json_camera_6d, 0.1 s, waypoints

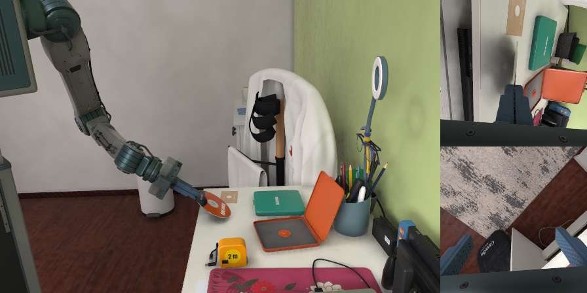R -331 259 315, 6 95 31, 74 -25 63, 110. L -73 137 1052, 86 49 12, 51 -81 -28, 0. Camera 515, -6 -95 -31
{"right": {"position": [-0.331, 0.259, 0.315], "rotation": [-0.671, -0.192, 0.716, 0.739, -0.247, 0.627], "gripper": 0.110}, "left": {"position": [-0.073, 0.137, 1.052], "rotation": [0.041, -0.306, 0.951, 0.507, -0.814, -0.283], "gripper": 0.000}}

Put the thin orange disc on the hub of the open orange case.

{"right": {"position": [-0.332, 0.259, 0.315], "rotation": [-0.671, -0.191, 0.716, 0.739, -0.247, 0.627], "gripper": 0.110}, "left": {"position": [-0.060, 0.122, 1.037], "rotation": [0.041, -0.304, 0.952, 0.521, -0.806, -0.280], "gripper": 0.000}}
